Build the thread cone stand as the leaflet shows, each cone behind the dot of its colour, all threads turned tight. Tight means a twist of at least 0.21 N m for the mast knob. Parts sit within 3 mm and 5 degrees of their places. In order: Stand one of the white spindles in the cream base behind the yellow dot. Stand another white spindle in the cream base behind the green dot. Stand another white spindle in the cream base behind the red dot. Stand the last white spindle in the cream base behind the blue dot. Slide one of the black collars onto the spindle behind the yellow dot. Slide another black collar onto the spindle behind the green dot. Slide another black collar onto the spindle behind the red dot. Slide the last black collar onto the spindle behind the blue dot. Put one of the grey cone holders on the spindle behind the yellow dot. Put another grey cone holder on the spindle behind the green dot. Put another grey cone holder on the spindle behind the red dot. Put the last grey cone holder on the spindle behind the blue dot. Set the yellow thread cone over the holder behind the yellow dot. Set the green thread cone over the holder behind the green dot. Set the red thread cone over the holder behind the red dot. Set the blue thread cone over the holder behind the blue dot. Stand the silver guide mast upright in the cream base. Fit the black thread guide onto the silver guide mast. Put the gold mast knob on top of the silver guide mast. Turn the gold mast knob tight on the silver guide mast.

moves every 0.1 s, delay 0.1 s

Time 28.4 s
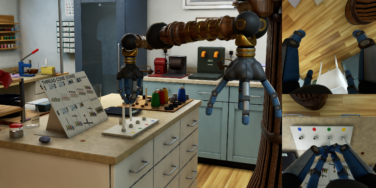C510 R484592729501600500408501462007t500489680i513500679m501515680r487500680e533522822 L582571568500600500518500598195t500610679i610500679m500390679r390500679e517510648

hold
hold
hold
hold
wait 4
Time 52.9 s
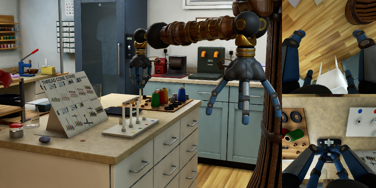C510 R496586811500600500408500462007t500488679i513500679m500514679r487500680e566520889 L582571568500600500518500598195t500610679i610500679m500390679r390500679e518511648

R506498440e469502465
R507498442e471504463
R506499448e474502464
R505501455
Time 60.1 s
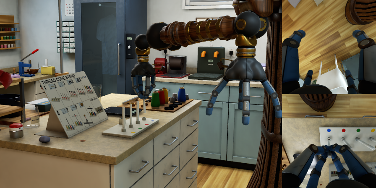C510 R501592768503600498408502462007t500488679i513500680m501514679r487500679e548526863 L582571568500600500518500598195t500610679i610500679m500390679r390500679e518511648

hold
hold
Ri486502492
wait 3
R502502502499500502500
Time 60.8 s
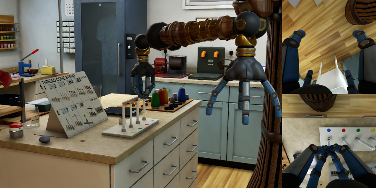C510 R501592768503600498408502462007t500488679i513500680m500514679r487500679e548526862 L582571568500600500518500598195t500610679i610500679m500390679r390500679e518510648

R503505503497500503500
R503507502497500503500
R503507502
R502508501
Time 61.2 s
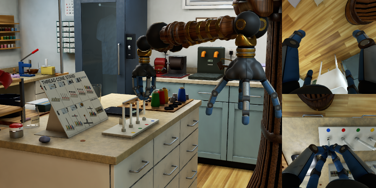C510 R501595769500600495408497462007t500488679i513500680m500514679r487500679e550528865 L582571568500600500518500598195t500610679i610500679m500390679r390500679e518510648

R501509500
R501508500
R501506501
R501503501
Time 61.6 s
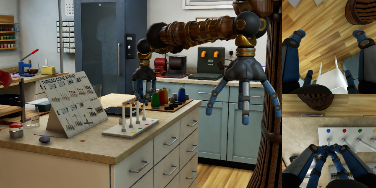C510 R501599769500600495408498462007t500488679i513500680m500514679r487500679e550530865 L582571568500600500518500598195t500610679i610500679m500390679r390500679e518511648

hold
hold
R502502500
R502505499
R502506499
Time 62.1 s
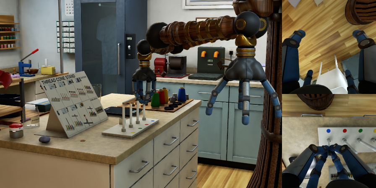C510 R501600769499600495408497462007t500488679i513500680m500514679r487500679e551531865 L582571568500600500518500598195t500610679i610500679m500390679r390500679e518510648

R501506500e499501498
R501504501e499499499
hold
hold
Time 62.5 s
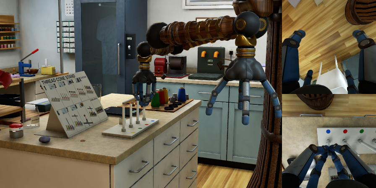C510 R501602768499600495408497462007t500488679i513500680m500514679r487500679e551532865 L582571568500600500518500598195t500610679i610500679m500390679r390500679e518510648

hold
Rt500504498i493501496m500493496r507500496
Rt500499500i499500500m500499500r501500500
Ri501500500m500501500r499500500
Rt500499500i502500500m500502500r499500500
Rt500498499i502500499m500502499r498500499
Rt500497500i503500500m500503500r497500500
Rt500492500i508500500m500508500r491500500
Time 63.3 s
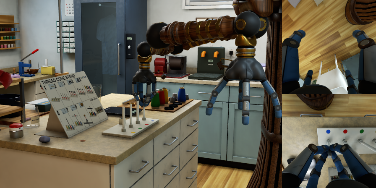C510 R501603768499600495408497462011t500486679i516500680m500516679r485500679e551532865 L582571568500600500518500598195t500610679i610500679m500390679r390500679e518511648

Rt500492501i508500500m500507500
Rt500494500i506500499r494500500
hold
Ri501500500
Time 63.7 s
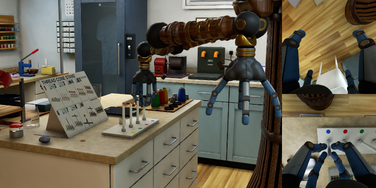C510 R501603768499600495408497462027t500477679i523500679m500523679r477500679e551532865 L582571568500600500518500598195t500610679i610500679m500390679r390500679e518511648

hold
R501497501
R502492501
R502485501
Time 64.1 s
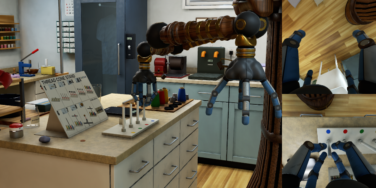C510 R501602768499600495408497462028t500476679i524500679m500524679r476500679e551532865 L582571568500600500518500598195t500610679i610500679m500390679r390500679e518510648

R502478502
R504479507
R508486516
R514493526t500495500i505500500m500505500r495500500e513496521
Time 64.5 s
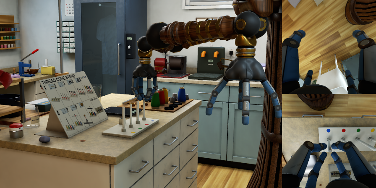C510 R502594769499600494408497462028t500476679i524500679m500524679r476500679e551529866 L582571568500600500518500598195t500610679i610500679m500390679r390500679e518510648

R519496536501500500500t500489500i511500500m500511500r489500500e520496529
R522497543t500485500i515500500m500515500r484500500e525497532
R523496545t500484500i517500500m500517500r483500500e529499533
R524496545501500499500t500489500e531498533
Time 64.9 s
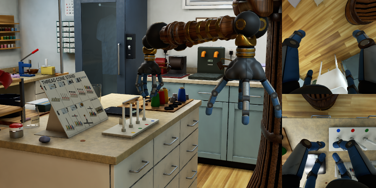C510 R509592784499600495408497462048t500466679i533500679m500533679r467500679e560527879 L582571568500600500518500598195t500610679i610500679m500390679r390500679e518510648

R524497545e533496532
R524497546502500499500
R524497546
R524496546
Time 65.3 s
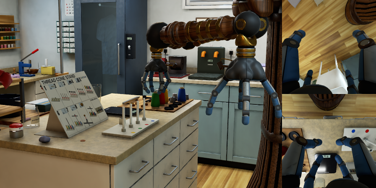C510 R519591804499600497408498462071t500455679i545500679m500545679r455500679e575526895 L582571568500600500518500598195t500610679i610500679m500390679r390500679e518511648

R524496546501500499500e540493526
R524497546502500499500e540490524
R524497546
R523497544501500499500
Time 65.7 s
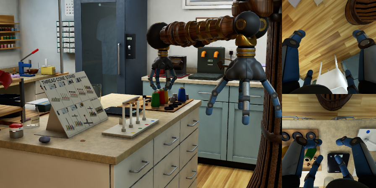C510 R529590824499600498408498462071t500455679i545500679m500545679r455500679e595524907 L582571568500600500518500598195t500610679i610500679m500390679r390500679e518511648

R521497541501500499500
R518501535502500499500
R513509525e523498507
R508513514
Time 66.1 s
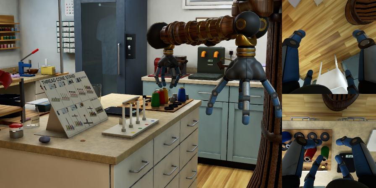C510 R538589842500600499408500462071t500455679i545500679m500545679r455500679e613522915 L582571569500600500518500598195t500610679i610500679m500390679r390500679e518511648

R504512506
R502508501
R501503500
hold
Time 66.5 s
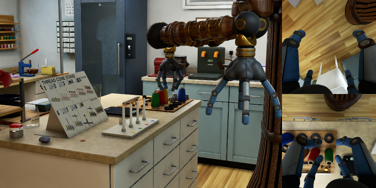C510 R540594846500600500408500462071t500455679i545500679m500545679r455500679e618524915 L582571569500600500518500598195t500610679i610500679m500390679r390500679e518511648

hold
R501500500
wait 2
R500500500
hold
R501500500
